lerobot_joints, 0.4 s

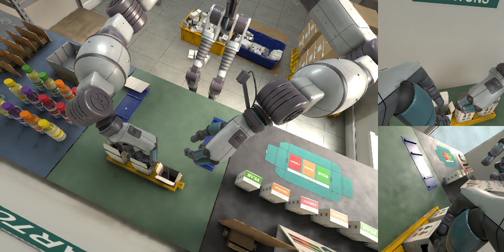R joints 95 13 -54 47 92 -74 -96, 945 11 99, 36 17 -92, -35 93 3, 4, tips 22 41 151, 24 75 154, 9 54 92. L joints 103 49 -74 92 77 -47 56, 870 145 237, 1 -57 -82, -100 -1 0, 9, tips 21 -37 153, 23 -80 155, 9 -54 93. Torso joints 451. Base. Camera 1068 157 711, -46 -9 -88, -41 91 12
{"right_j1.pos": 94.7, "right_j2.pos": 13.1, "right_j3.pos": -54.3, "right_j4.pos": 47.4, "right_j5.pos": 92.5, "right_j6.pos": -73.6, "right_j7.pos": -96.2, "right_grip.pos": 3, "right_thumb_x.pos": 21.9, "right_thumb_y.pos": 40.7, "right_thumb_z.pos": 151.3, "right_index_x.pos": 23.9, "right_index_y.pos": 75.5, "right_index_z.pos": 153.5, "right_middle_x.pos": 8.9, "right_middle_y.pos": 54.4, "right_middle_z.pos": 92.0, "left_j1.pos": 102.7, "left_j2.pos": 49.2, "left_j3.pos": -73.9, "left_j4.pos": 92.2, "left_j5.pos": 76.7, "left_j6.pos": -47.4, "left_j7.pos": 55.5, "left_grip.pos": 8, "left_thumb_x.pos": 21.3, "left_thumb_y.pos": -37.3, "left_thumb_z.pos": 153.2, "left_index_x.pos": 23.2, "left_index_y.pos": -79.6, "left_index_z.pos": 154.6, "left_middle_x.pos": 8.8, "left_middle_y.pos": -54.3, "left_middle_z.pos": 92.6, "t1.pos": 450.5, "forward.pos": 0.0, "left.pos": 0.0, "turn_left.pos": 0.0}

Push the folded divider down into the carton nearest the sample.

{"right_j1.pos": 94.6, "right_j2.pos": 12.9, "right_j3.pos": -54.4, "right_j4.pos": 46.9, "right_j5.pos": 92.3, "right_j6.pos": -73.4, "right_j7.pos": -96.5, "right_grip.pos": 28, "right_thumb_x.pos": 20.0, "right_thumb_y.pos": 19.1, "right_thumb_z.pos": 153.6, "right_index_x.pos": 20.9, "right_index_y.pos": 95.8, "right_index_z.pos": 155.2, "right_middle_x.pos": 8.9, "right_middle_y.pos": 54.0, "right_middle_z.pos": 93.4, "left_j1.pos": 102.8, "left_j2.pos": 49.1, "left_j3.pos": -73.9, "left_j4.pos": 91.9, "left_j5.pos": 76.8, "left_j6.pos": -47.4, "left_j7.pos": 55.4, "left_grip.pos": 8, "left_thumb_x.pos": 21.4, "left_thumb_y.pos": -36.2, "left_thumb_z.pos": 153.6, "left_index_x.pos": 23.1, "left_index_y.pos": -79.6, "left_index_z.pos": 154.6, "left_middle_x.pos": 8.7, "left_middle_y.pos": -54.2, "left_middle_z.pos": 92.6, "t1.pos": 450.1, "forward.pos": 0.0, "left.pos": 0.0, "turn_left.pos": 0.0}
